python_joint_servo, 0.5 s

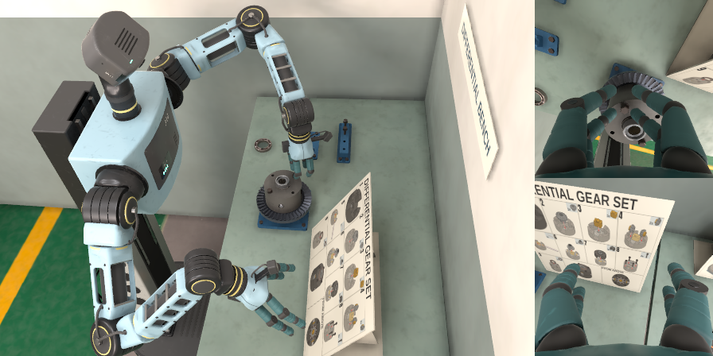R joints 1 44 25 133 -121 90 -86, 469 -340 260, 69 19 -70, 27 -96 0, 112, tips 18 -66 131, 19 65 131, -19 65 132, -19 -66 131. L joints 107 38 -115 108 -80 73 -4, 443 130 145, -1 0 -100, 35 -94 0, 19, tips 19 18 131, 19 -17 131, -19 -18 131, -19 17 131. Torso joints 726. Base. Camera 576 -836 1223, -16 64 -75, 99 14 -8
right.servo_j([0.018, 0.771, 0.441, 2.316, -2.106, 1.578, -1.506])
right.gripper.move(0.112)
right.move_thumb(0.018, -0.066, 0.131)
right.move_index(0.019, 0.065, 0.131)
right.move_middle(-0.019, 0.065, 0.132)
right.move_ring(-0.019, -0.066, 0.131)
left.servo_j([1.876, 0.660, -2.009, 1.880, -1.404, 1.268, -0.074])
left.gripper.move(0.019)
left.move_thumb(0.019, 0.018, 0.131)
left.move_index(0.019, -0.017, 0.131)
left.move_middle(-0.019, -0.018, 0.131)
left.move_ring(-0.019, 0.017, 0.131)
torso.move(0.726)
base.move(0.000, 0.000, 0.000)

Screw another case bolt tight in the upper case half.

right.servo_j([0.017, 0.771, 0.441, 2.316, -2.107, 1.577, -1.506])
right.gripper.move(0.111)
left.servo_j([1.957, 0.704, -2.092, 1.979, -1.390, 1.223, 1.319])
left.gripper.move(0.020)
left.move_thumb(0.019, 0.019, 0.131)
left.move_index(0.019, -0.018, 0.132)
left.move_ring(-0.019, 0.018, 0.131)
